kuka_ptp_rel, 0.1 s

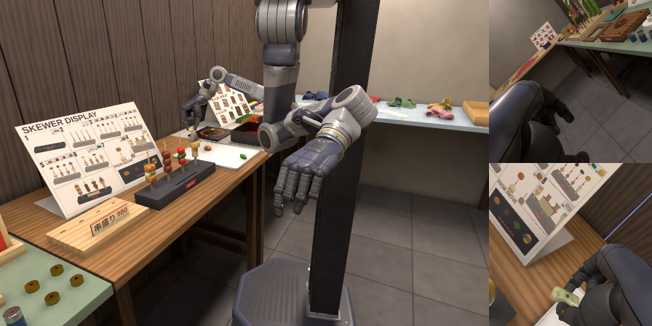R joints 19 2 -18 109 12 -75 -2, 453 -159 158, -1 17 -99, 100 8 0, 4, tips 16 34 124, 15 61 125, 7 44 63, -10 43 56, -22 42 51. L joints 80 -10 50 119 61 -87 -62, 39 499 212, 20 28 -94, -54 -77 -34, 25, tips 15 -19 124, 15 -75 126, 6 -44 74, -10 -41 66, -21 -39 59. Torso joints 690. Base. Camera 40 967 497, 16 -91 -39, -99 -17 -1

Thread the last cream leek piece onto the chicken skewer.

R: PTP_REL {A1 -3.15, A2 1.70, A3 -2.38, A4 -0.06, A5 -3.77, A6 -0.85, A7 7.04}
R: GRIP(0.0)
L: GRIP(25.9)
